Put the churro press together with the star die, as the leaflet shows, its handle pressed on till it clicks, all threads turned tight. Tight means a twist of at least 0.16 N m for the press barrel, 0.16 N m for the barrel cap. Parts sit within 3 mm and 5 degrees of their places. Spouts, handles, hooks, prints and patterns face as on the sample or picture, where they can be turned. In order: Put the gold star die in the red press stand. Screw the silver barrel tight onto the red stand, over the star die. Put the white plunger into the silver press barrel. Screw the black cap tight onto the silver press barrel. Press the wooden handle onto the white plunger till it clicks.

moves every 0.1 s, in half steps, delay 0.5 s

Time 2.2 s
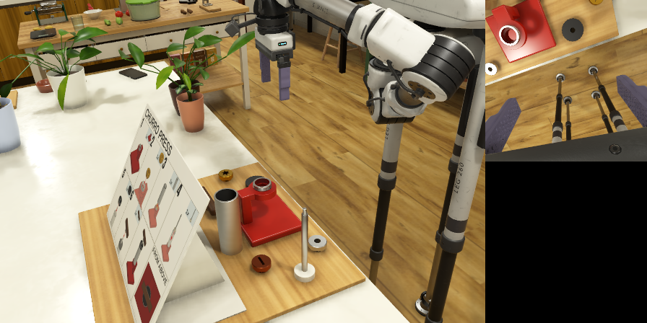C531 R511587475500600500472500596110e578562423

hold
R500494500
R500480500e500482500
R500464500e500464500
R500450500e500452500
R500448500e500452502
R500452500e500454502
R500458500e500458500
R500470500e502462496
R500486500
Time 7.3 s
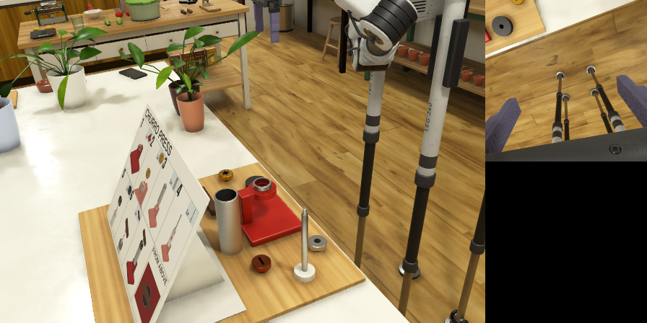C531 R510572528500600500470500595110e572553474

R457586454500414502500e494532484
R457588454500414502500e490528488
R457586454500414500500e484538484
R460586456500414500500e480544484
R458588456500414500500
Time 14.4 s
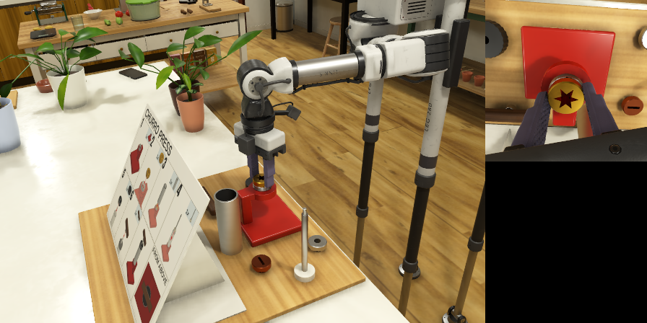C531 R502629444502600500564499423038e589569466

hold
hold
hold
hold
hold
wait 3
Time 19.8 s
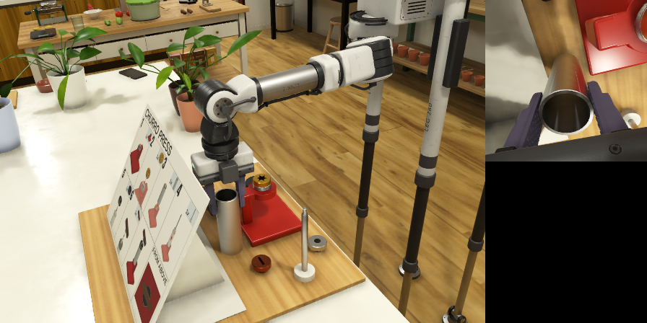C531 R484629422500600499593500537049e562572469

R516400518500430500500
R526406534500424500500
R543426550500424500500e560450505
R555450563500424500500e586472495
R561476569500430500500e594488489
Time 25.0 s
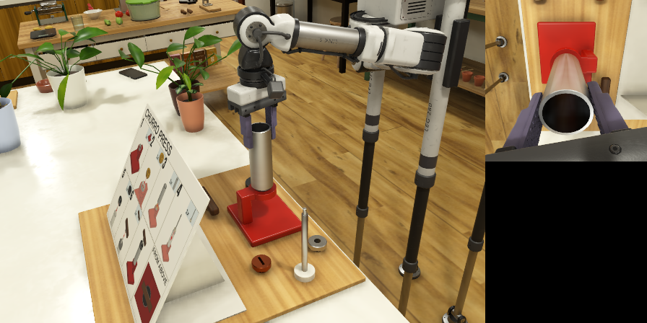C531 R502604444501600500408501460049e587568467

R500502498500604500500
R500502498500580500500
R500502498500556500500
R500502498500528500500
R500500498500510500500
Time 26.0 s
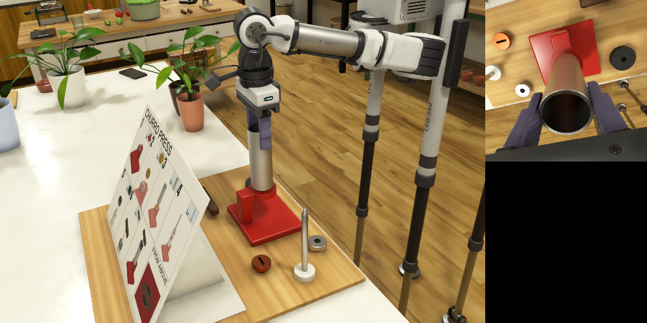C531 R502605444501600500464501593049e586571466

R500502498500484500500
R500502498500470500500
R500500500500452500500
R500500502500428500500
R500500502500410500500
R500500500500394502500
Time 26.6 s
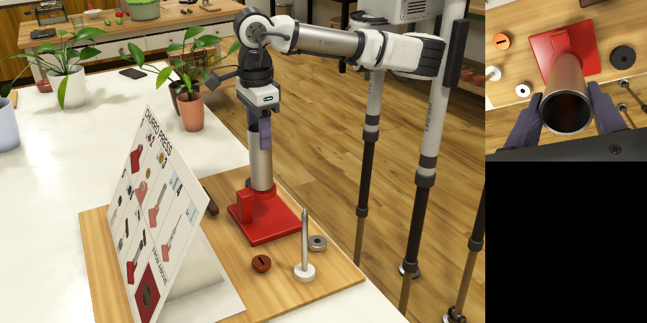C531 R502605444501600500463501593049e586571466

R500500500500386502500
R500500500500380500500
R500500502500380500500
R500500500500380500500
R500500500500380500500
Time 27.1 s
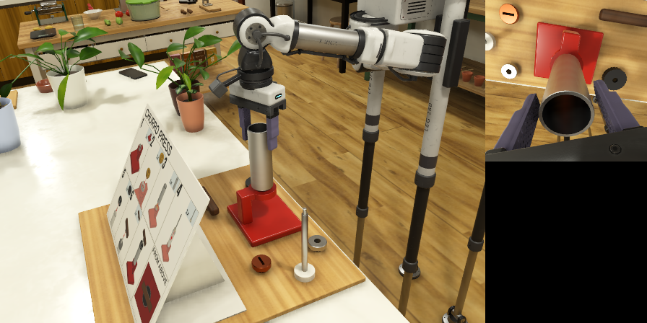C531 R502605444501600500423501564062e586569466

R500500500500380500500
R500500502500380502500
R502500500500380502500
R500500500500380502500e502490504
R500500500500380500500
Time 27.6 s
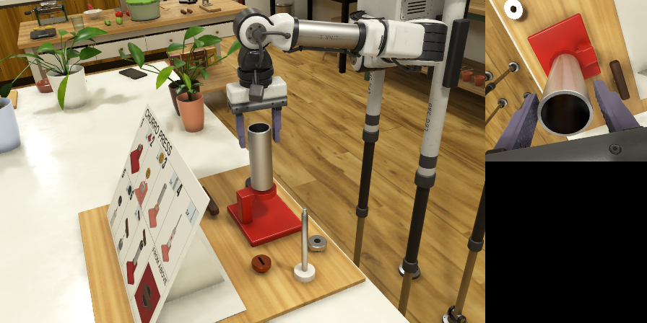C531 R502605444501600499405501467062e587564468

R500502500500380500500e498494502
R500500500500380500500e500504498
R500500500500380500500
R500500500500380500500e500502500
R500498500500382500500e500504498
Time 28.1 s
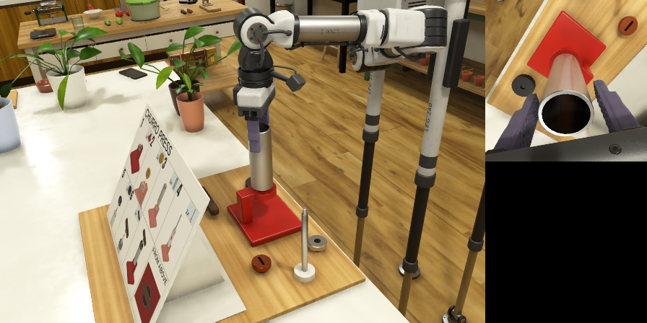C531 R502605444501600499481499402062e588559470

R500500500500388500500
R500500500500400500500e500498500
R500500500500424500500e502508498
R500500500500448500500
R500500500500472500500
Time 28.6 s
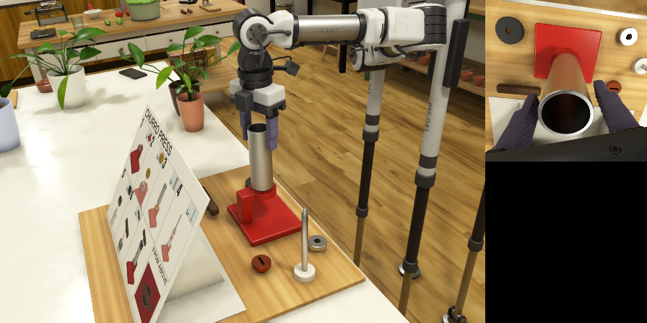C531 R502605444501600499576499435062e588558470

hold
hold
hold
R500500500500502500480
hold
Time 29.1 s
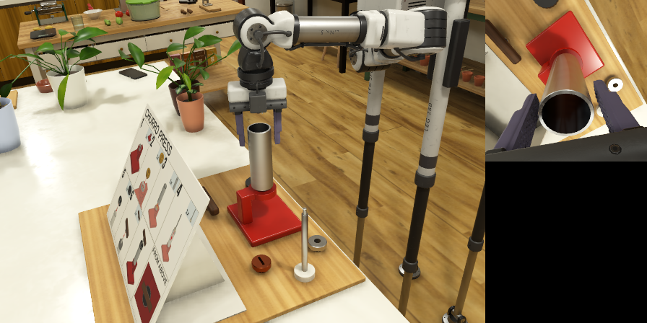C531 R502605444501600500600499506062e588559470

R500500500500506500500
R500500500500514500500
R500500498500530500500
R500500500500548500500
R500500498500572500500
R500500498500592500492
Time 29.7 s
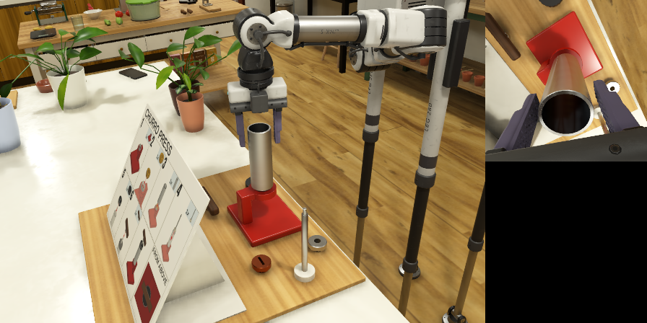C531 R502605444501600500600499510062e588559470

R500500498500606500500
R500500498500614500500
R500500498500618500500
R500500498500620500500
R500500498500620500500
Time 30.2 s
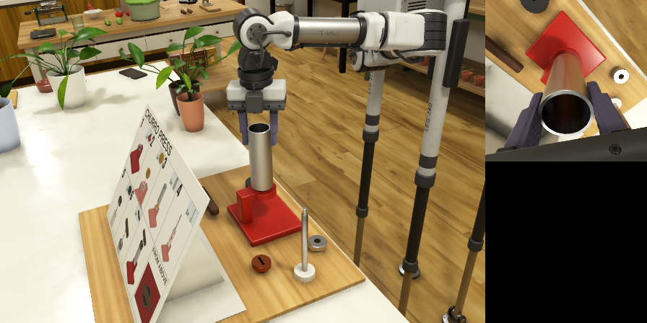C531 R502605444501600500597499476048e588561469

R500500498500620500500
R500500498500620500500e500502500
R500500498500620500500
R500500498500620500500
R502500498500620500500
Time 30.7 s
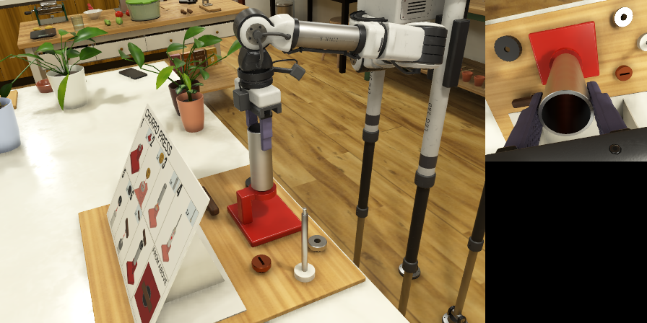C531 R502605444501600500524499403048e587567467

R500500498500620500500e502490502
R500500498500620500500
R502500498500620500500
R502500498500620500500e502504500
R502500500500620500500e504482506
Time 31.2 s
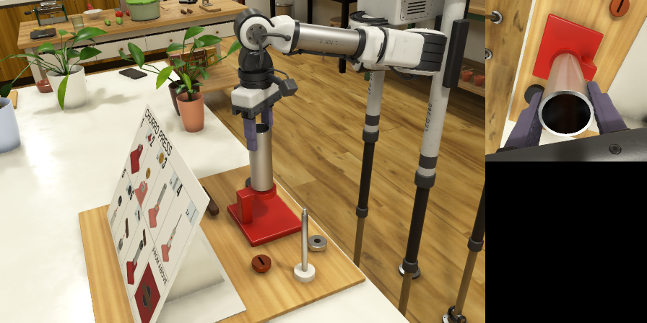C531 R502605444501600500436500424048e587569466

R502500498500620500500
R502500498500612500500
R502498498498598500500
R502498498498576500500
R502498498498554500500
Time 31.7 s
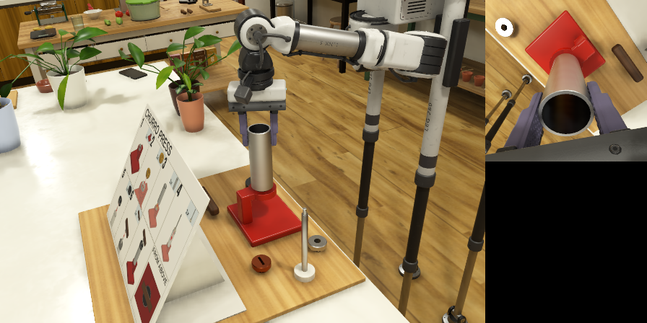C531 R502605444501600500404501528048e587568466

R502498498500528500500
hold
hold
R502498498498498500515
R502498498498496500500
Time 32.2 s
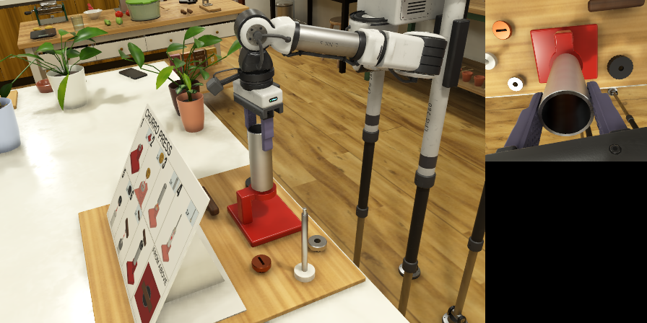C531 R502605444501600500453500588048e587570466

R502498498500492500500
R500500500500486500500
R500502500500470500500
R500500500500452500500
R500500500500428500500
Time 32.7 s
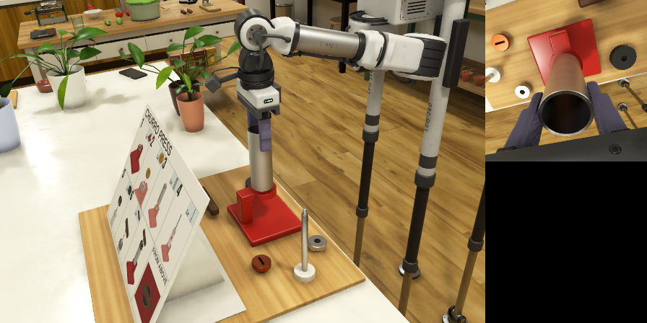C531 R502606444501600500464500593048e587571466

R500500502500410500500
R500500502500394500500
R500500500500386500500
R500500500500380500500
R500500500500380500500
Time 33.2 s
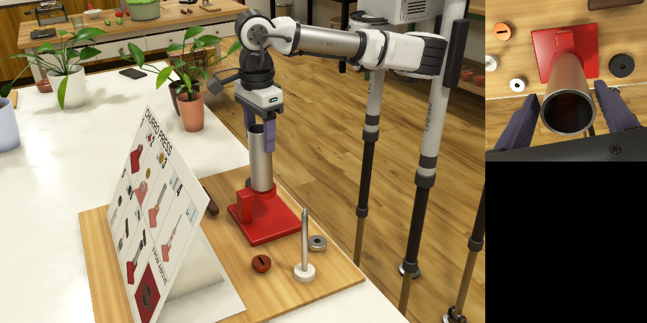C531 R502605443501600500441501581063e587569466

R500500500500380500500
R500500500500380500500
R500500500500380500500e502470512
R500500500500380500500
R500500500500380502500e502486506
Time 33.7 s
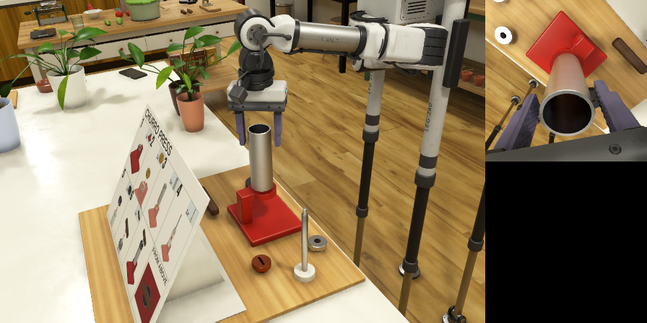C531 R502605444501600499400501509063e588566467

R500500500500380502500e502500500
R500502500500380500500
R498500500500380500500e498502498
R498500502498380500500e500504498
R500500500500380500500
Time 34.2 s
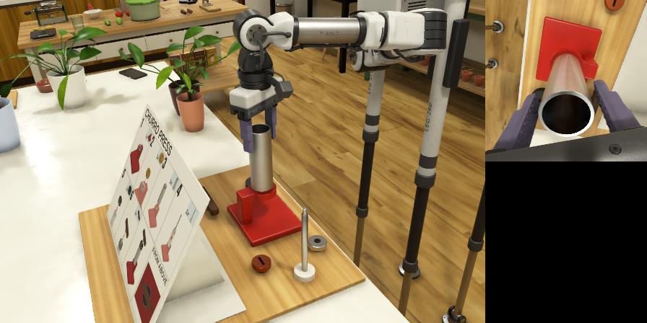C531 R502605444501600500443500418063e588559470

R502500500500380500500e500500500
R500498500500382500500
R500502500500388500500e500502498
R500498500498400500500e500508496
R500500500500424500500
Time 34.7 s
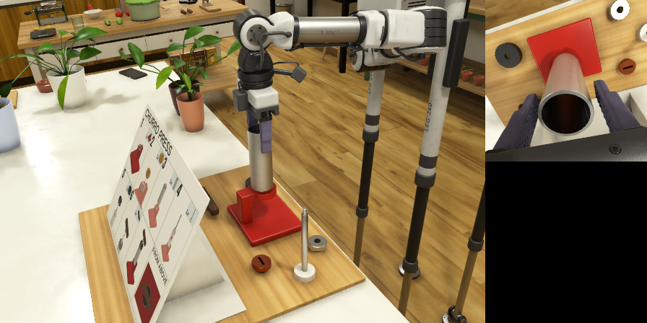C531 R502605444501600500543499410063e588559470

R500500500500448500500
R500500500500472500500
hold
hold
hold
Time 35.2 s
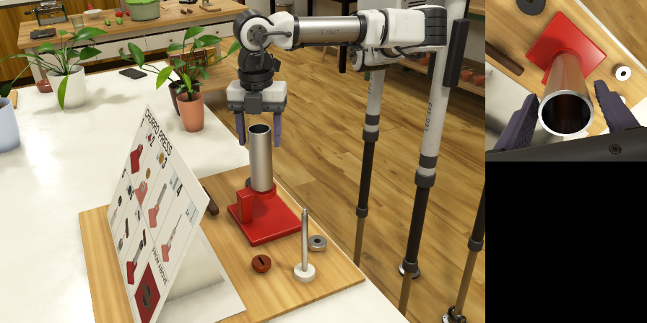C531 R502605444501600499599499486063e588559470

R500500500500502500479
hold
R500500500500506500500
R500500500500514500500
R500500500500530500500
R500500500500548500500
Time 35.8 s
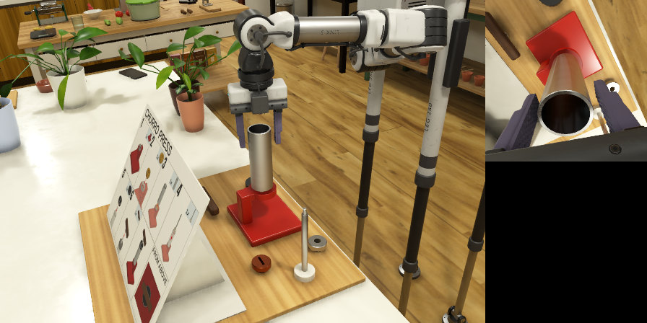C531 R502605444501600500599499510063e588559470

R500500500500572500500
R500500500500590500500
R500500500500606500490
R502500500500616500500
R502500498500620500500
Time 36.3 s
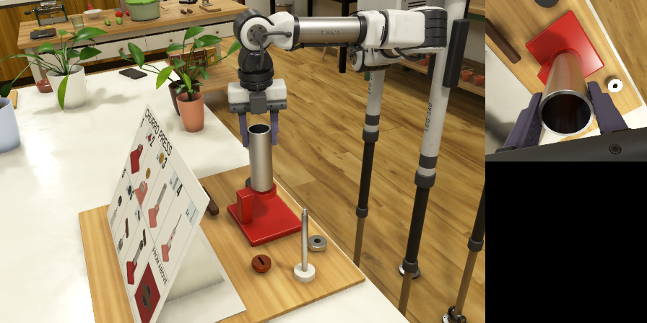C531 R502605444501600500600499495049e588560469

R502500498500620500500
R502500498500620500500
R502500498500620500500
R502500498500620500500
R500500498500620500500e500494502
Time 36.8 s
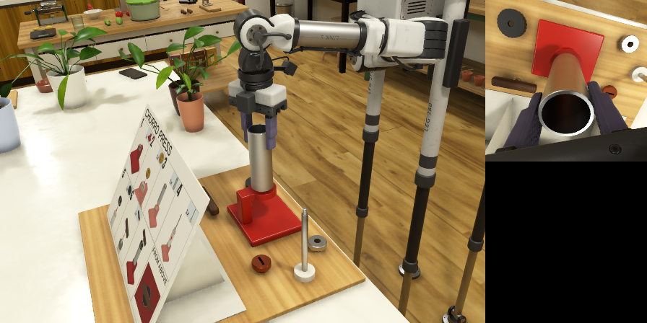C531 R502606444501600500569499428049e588564468

R502500498500620500500
R502498498500620500500
R502498498500620500500e500508498
R502500498500620500500e502488504
R502500498498620500500
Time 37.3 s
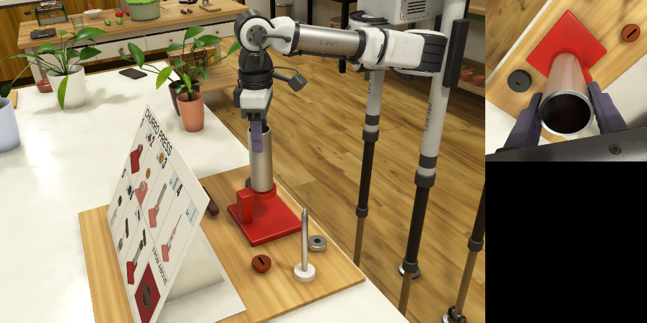C531 R502606444501600500472500404049e587569466

R502498498498620500500
R502500498500620500500e500498500
R502500498500618500500e504486504
R502500498498610500500
R502498498498598500500
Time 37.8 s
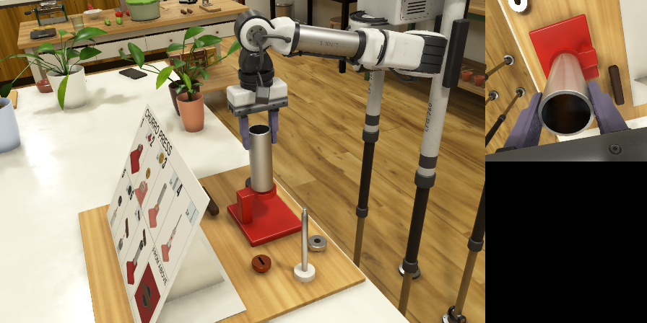C531 R502606444501600500403501477049e587569466

R502498498500576500500
R502498498498554500500
R502498498498528500500
hold
hold
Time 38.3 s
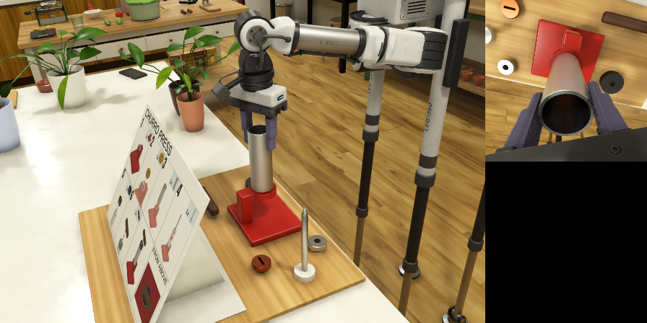C531 R502606444501600500430501571049e587568466

R502498498498498500514
R502498498498496500500
R502498498498492500500
R502498498498484500500
R502498498500468500500
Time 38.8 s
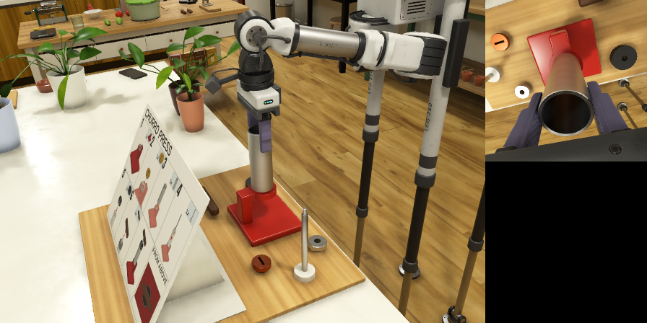C531 R502606444501600500464500593049e587570466

R500500500500452500500
R498502500500428500500
R498500500498406500500
R500500500500390500500
R500500502500382500500
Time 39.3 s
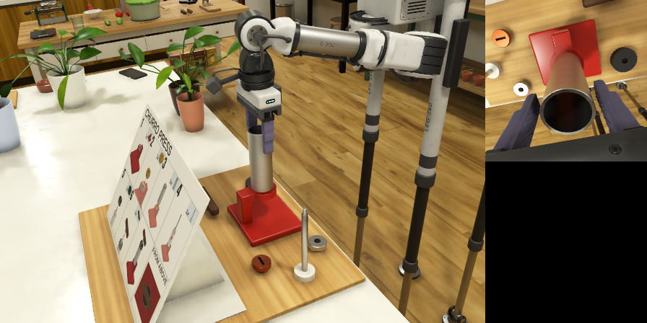C531 R502606443501600500454501589063e587570466

R500502500500378500500
R500500500500378500500
R500500500500378500500
R500500500500378500500
R500500502500378500500
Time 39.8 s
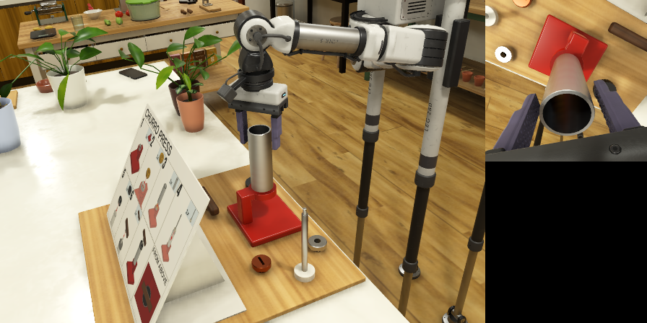C531 R502606444501600500404501527063e587566467

R500500500500376502500
R500500500500376500500e502492504
R500500500500378500500
R500500500500378500500e500504498
R500500500498378500500e502500500
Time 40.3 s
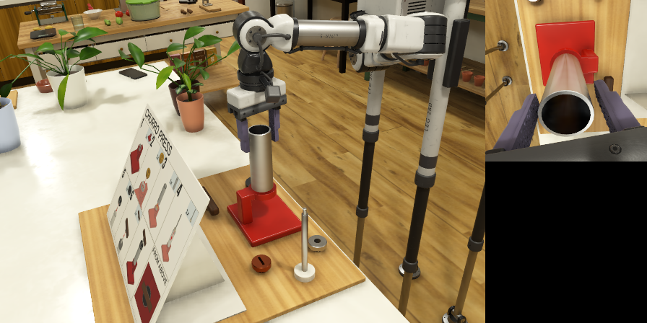C531 R502606444501600500430501429063e588560469

R500500500498378500500e500500500
R500500500500378500500e500504498
R500500500500376500500
R500500500500376500500e500502500
R500498500498378500500e502502500
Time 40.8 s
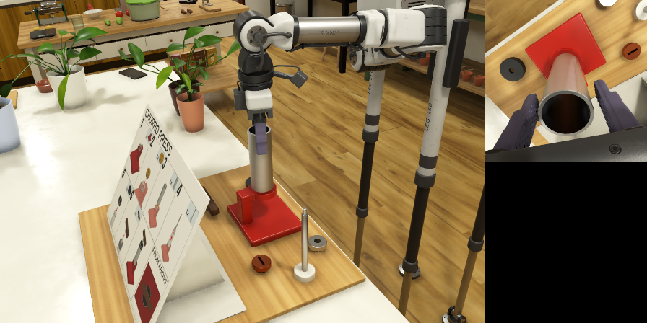C531 R502606444501600500529499404063e588559470

R500502500500380500500
R500500500500386500500e500502498
R500500500500398500500e500510496
R500500500500422500500
R500500500500446500500
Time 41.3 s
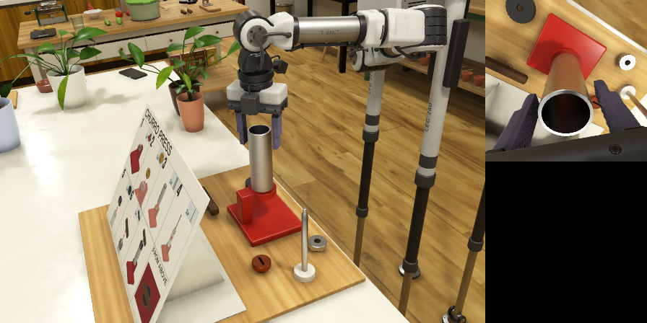C531 R502606444501600500595499470063e588558470

R500498500500472500500
R500500500
hold
hold
R500500500500502500479
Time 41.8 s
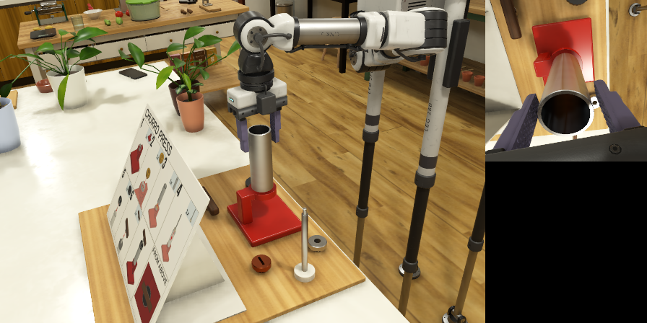C531 R502606443501600500585499552063e588559470

hold
R500500500500508500500
R500500500500516500500
R500500500500532500500
R500500500500548500500
R500500500500574500500
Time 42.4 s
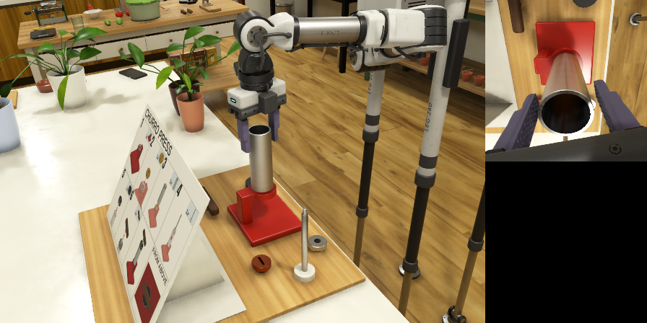C531 R502606444501600500581499558063e588558470

R500500500500596500500
R500500500500614500490
R500500500500622500500
R502500500500626500500
R502500500500628500500
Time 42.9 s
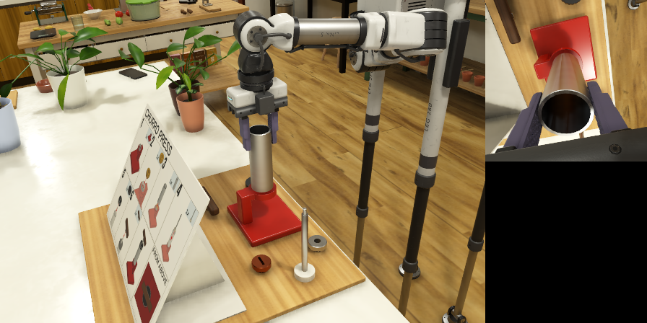C531 R502606444501600500594499535048e588560469

R502500500500628500500
R502498500500628500500
R502498500500626500500
R502498500500626500500e502494502
R502498498500628500500
